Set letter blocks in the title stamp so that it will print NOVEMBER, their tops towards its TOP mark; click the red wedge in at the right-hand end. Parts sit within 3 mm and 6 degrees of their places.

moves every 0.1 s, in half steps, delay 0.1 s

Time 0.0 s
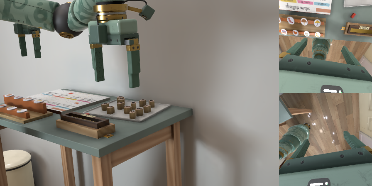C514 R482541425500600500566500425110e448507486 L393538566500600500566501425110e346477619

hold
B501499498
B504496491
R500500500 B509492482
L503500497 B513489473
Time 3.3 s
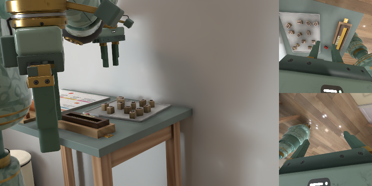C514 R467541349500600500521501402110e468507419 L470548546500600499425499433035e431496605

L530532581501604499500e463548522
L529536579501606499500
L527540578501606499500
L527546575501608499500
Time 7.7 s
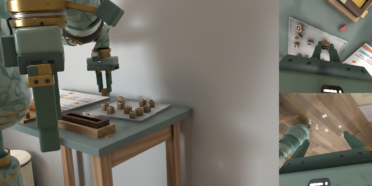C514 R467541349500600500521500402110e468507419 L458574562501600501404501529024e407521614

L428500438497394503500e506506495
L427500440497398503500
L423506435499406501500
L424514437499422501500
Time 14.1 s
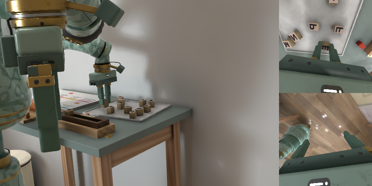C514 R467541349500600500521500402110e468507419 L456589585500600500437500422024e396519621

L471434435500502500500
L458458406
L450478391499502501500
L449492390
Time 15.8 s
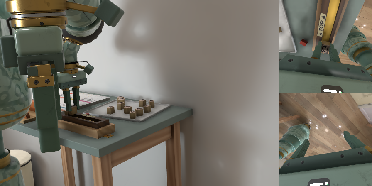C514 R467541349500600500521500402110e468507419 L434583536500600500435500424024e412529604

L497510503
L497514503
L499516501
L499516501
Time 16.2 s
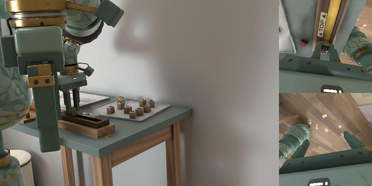C514 R467541349500600500521500402110e468507419 L434585537500600500435500424024e410530605

L499510501
hold
hold
L497502500500500500510
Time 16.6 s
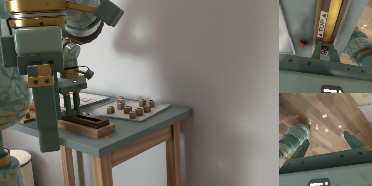C514 R467541349500600500521500402110e468507419 L434587537500600500435500424024e409531605

L497502500500500500509
hold
hold
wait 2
L500498500
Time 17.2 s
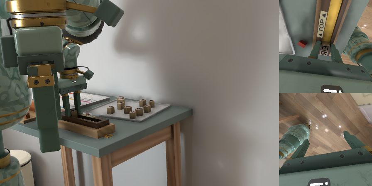C514 R467541349500600500521500402110e468507419 L434587537500600500435500424033e409531605

L500498500
L501486501
L504462502
L533454513500506500500
L579468531500516500500e521474505
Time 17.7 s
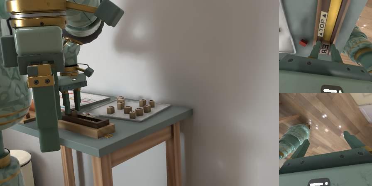C514 R467541349500600500521500402110e468507419 L434584537500600500435500424033e411529605

L614484543500524500500e521480500
L625494549500528500500e526486490
L631498549501530499500e531488480
L629500548501530499500e535490471
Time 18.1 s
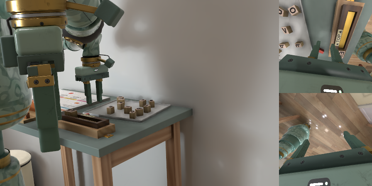C514 R467541349500600500521500402110e468507419 L456579545499600500424499435033e416525605

L628504549500528497500e539492462
L618512547500528497500e541496455
L594520536500524497500
L558530523501518499500
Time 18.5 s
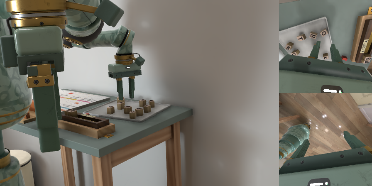C514 R467541349500600500521500402110e468507419 L483580555499600499412499453033e425523597

L529528511503510497500
L510516505
hold
hold
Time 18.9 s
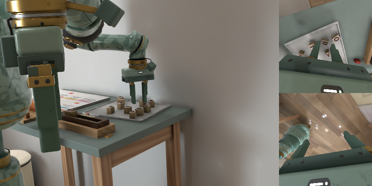C514 R467541349500600500521500402110e468507419 L492585558499600500408499461033e428523591

hold
L498514504
L498528507
L498534504
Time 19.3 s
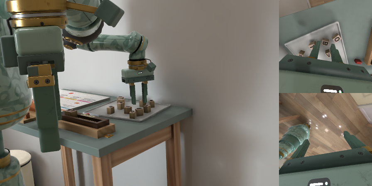C514 R467541349500600500521500402110e468507419 L492586559500600500408500461033e428524591

L499530501
L499524499
L499516499
hold
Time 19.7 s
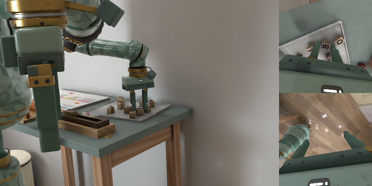C514 R467541349500600500521500402110e468507419 L492593560500600500408500461033e427526589

hold
L500500500499500499467
hold
L499498501
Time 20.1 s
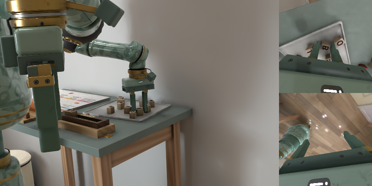C514 R467541349500600500521500402110e468507419 L492594559500600500408500461028e427527589

hold
hold
hold
L500476500
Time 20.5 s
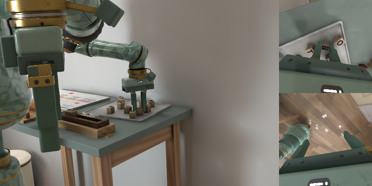C514 R467541349500600500521500402110e468507419 L492594560500600500408500461024e426527589

L496450498
L478428490500494500500
L453420478501488501500
L423434462500480503500
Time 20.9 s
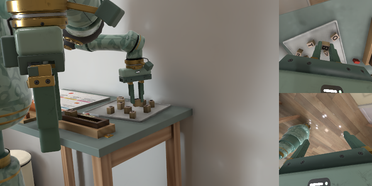C514 R468541349500600500521500402110e468507419 L488582558501600500409501458024e426524593

L398460449500472503500
L385484445499468501500
L381494443497468503500
L380498441498468504500
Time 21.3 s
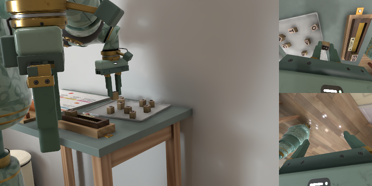C514 R467541349500600500521501402110e468507419 L467575548502600500420502441024e421522602

L383502442500470503500
L391512445500476503500
L406522453497482503500e488530487
L441534470e482536486
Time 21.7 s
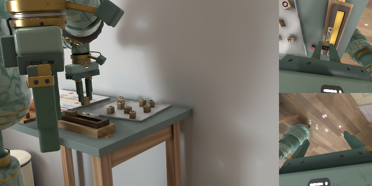C514 R467541349500600500521500402110e468507419 L443576536501600501433501426024e418523604

L476540489e482530489
L494526497e489516494
L497508500500500500500e494506497
hold
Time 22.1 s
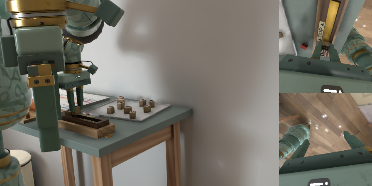C514 R468541349500600500521500402110e468507419 L438583533500600500435500424024e415529602

hold
L499502501
L497506503
L497510503
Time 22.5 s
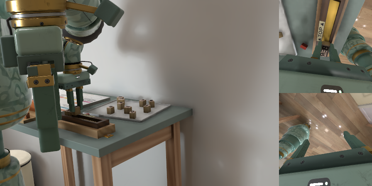C514 R467541349500600500521500402110e468507419 L438583533500600500435500424024e415530602

L497512503500498500500
L497516503
L499516501
L499510501
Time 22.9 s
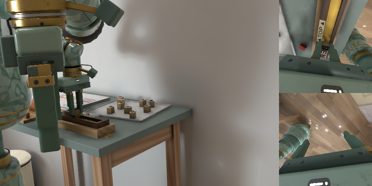C514 R467541349500600500521500402110e468507419 L437586534500600500435500424024e413531602

hold
hold
hold
L500500500500500500511
hold
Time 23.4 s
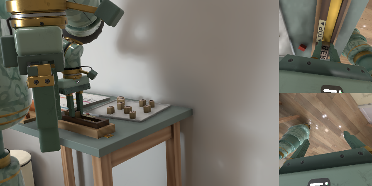C514 R467541349500600500521500402110e468507419 L437587534500600500435500424024e412532602

hold
hold
L500486500
L501462504
L511456530500488500500
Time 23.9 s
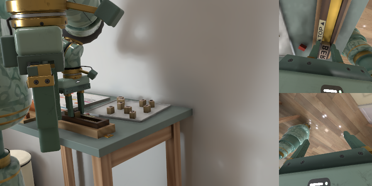C514 R467541349500600500521500402110e468507419 L437586534500600500435500424035e413531602

L529468574500466500500
L543482607501444501500
L549494620501428501500
L550500622500418500500
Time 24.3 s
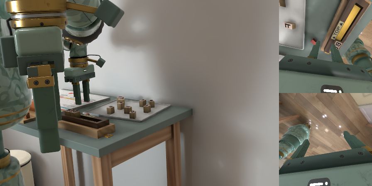C514 R467541349500600500521500402110e468507419 L443579548500600500455500411035e410523612

L550500622500414500500
L548500619500416500500
L549500623503414500500
L548500621503416500500
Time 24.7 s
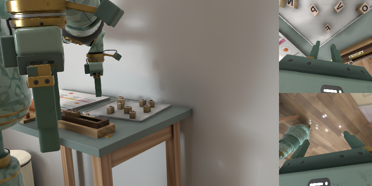C514 R467541349500600500521500402110e468507419 L454579574500600499517499401035e400516622

L549500620500416500500
L549504617500416500500
L544512608501422499500
L534522585501436499500
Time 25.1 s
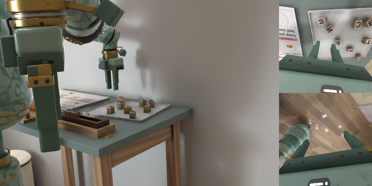C514 R467541349500600500521500402110e468507419 L465579600499600499573500432035e398512624

L520532552503454500500
L510528523503472500500
L503514506
L500504500
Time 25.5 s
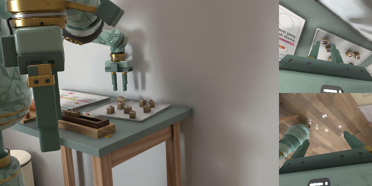C514 R467541349500600500521500402110e468507419 L470584614499600500593500464035e401513622

hold
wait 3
L499498499
hold
L499498499
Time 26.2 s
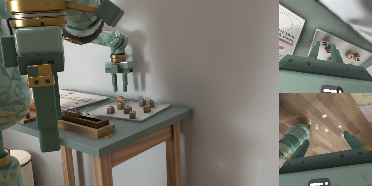C514 R467541349500600500521500402110e468507419 L471585614500600500593500464035e401513622

hold
hold
L499514496500498500500
L496528493
L497534494500498500500
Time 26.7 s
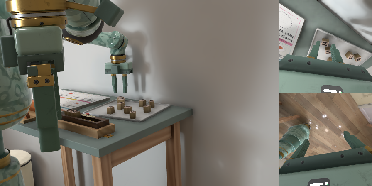C514 R467541349500600500521500402110e468507419 L470587613500600500594500465035e401514622

L499532499
L497524500
L499514499
L500506500
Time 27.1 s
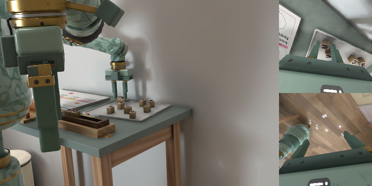C514 R467541349500600500521500402110e468507419 L470593612500600500594500465035e402517620

hold
hold
L497500500500500500465
hold
hold
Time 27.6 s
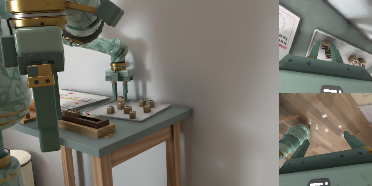C514 R467541349500600500521500402110e468507419 L470594612500600500594500465033e402517620

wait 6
L500498503
hold
hold
L499500499
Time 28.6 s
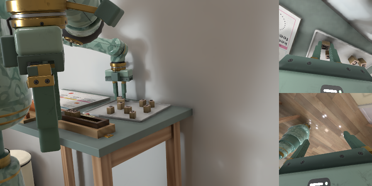C514 R467541349500600500521500402110e468507419 L470594613500600500594500466024e402517620

L499496499
L500476500
L497450497499502499500
L491428475499514499500
